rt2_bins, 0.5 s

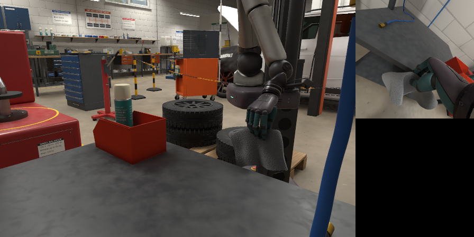R 132 431 86, 3 9 -100, 73 67 9, 0, tips 17 40 124, 22 56 126, 4 54 125, -13 50 122, -28 51 109. Camera 430 1182 346, -3 -97 -26, -100 3 0

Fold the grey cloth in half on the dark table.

0 131 125 127 169 184 139 255 128 128 128 128 128 128 128 128 128 128 128 128 128 128 128
